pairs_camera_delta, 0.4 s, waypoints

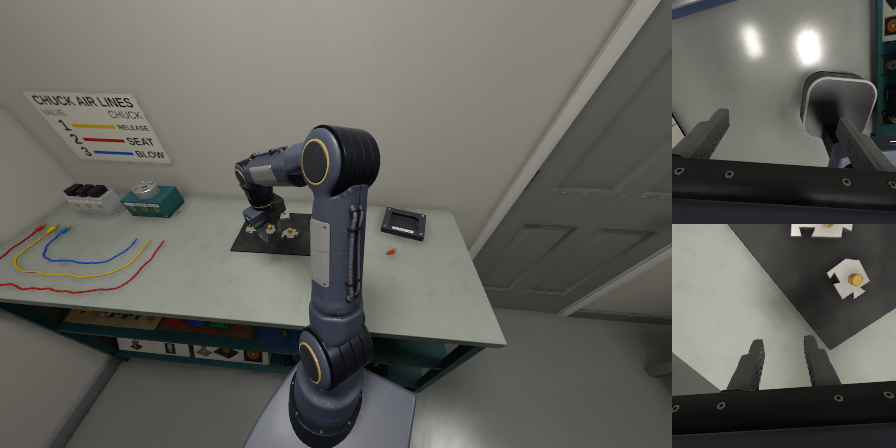R -204 30 711, 0 72 70, 63 -54 56, 40. L -519 503 66, 0 71 71, 40 -65 65, 110. Base. Head -66 45. Camera 657, 0 -71 -70

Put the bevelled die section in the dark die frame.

R: position x=+30 y=-51 z=+115 rotation rx=+0.6 ry=+2.6 rz=+2.3 | L: position x=+0 y=-1 z=+0 | base forward=+0 left=+0 turn_left=+0.0 | head pan=+0.1 tilt=+0.0
